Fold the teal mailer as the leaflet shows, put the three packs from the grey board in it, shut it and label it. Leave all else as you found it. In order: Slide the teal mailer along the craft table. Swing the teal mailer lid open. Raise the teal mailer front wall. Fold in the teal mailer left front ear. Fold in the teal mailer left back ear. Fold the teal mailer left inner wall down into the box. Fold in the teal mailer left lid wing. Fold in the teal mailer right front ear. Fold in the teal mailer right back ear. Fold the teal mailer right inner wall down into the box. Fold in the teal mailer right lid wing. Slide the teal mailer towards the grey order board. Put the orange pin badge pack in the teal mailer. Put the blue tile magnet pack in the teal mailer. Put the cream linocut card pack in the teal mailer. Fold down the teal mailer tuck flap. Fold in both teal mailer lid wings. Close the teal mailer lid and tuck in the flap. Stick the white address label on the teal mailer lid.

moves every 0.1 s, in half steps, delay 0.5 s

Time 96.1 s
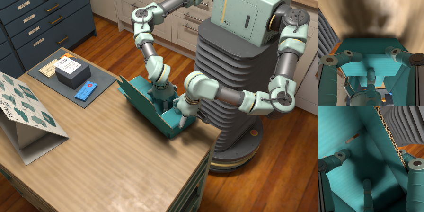C550 R504752468511597523594498465080t500446646i541519647m458514642e480684522 L522736433485597518466512407059t500544647i522484640m464479647e599693415

L499526504512500486500i535480504
L498526502521500477500t500500501i535479504
L496526501528500472500i534479503
L494522503534504467500t500500502i494500500
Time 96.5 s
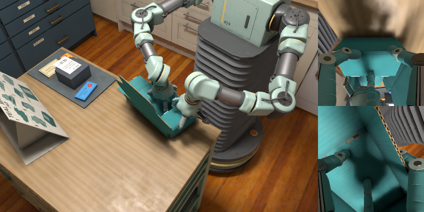C550 R504752468511597523594498465080t500446646i541519647m458514642e480684522 L522735432484597519466512407065t500545646i529486642m461478646e599693414

L493522505536512467500i480509500
L491522509536518467500i478511499
L492524513536524469500t500502503i486507499
L496526517531522478500t500504503
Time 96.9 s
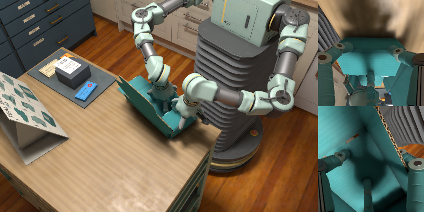C550 R504752468511597523594498465080t500446646i541519647m458514642e480684522 L522735431490597523468519407088t500545645i559469647m461477646e595690415

L505532520522516497500t500506504
L513538522514508516500t500508504
L519542522508502529500t500511504
L521544519507498535500t500514504
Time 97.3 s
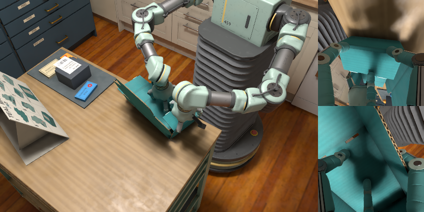C550 R504752468511597523594498465080t500446646i541519647m458514642e480684522 L520733430507592537467537413073t500541645i542477647m461477646e585683419

R497520510 L519544518505496536500t500517505
L518546516505496536500t500519504
L516548516505496536500t500520504e578588495
L514548514506498529500t500521503e565582503
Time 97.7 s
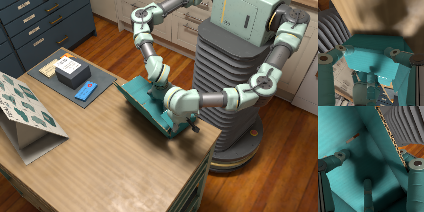C550 R504752468511597523594498465080t500446646i541520647m458514642e480684522 L520733431503591542459539418068t500535645i539477647m461477646e587685418

R495522509 Lt500522503
Lt500522503
R495522509 Lt500522502
Lt500504500
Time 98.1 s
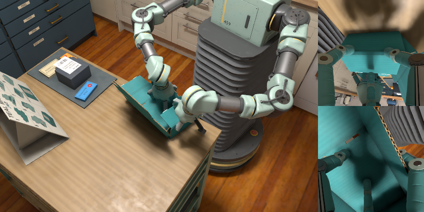C550 R504752468511597523594498465080t500446646i541519647m457514642e480684522 L521734431482590540453527416069t500538646i539477647m461477646e602695414

Lt500489499m504503501
Lt500485499m505504501
Ri492504499 Lt500489498
R498520512i489506498 Lt500494499m506504500
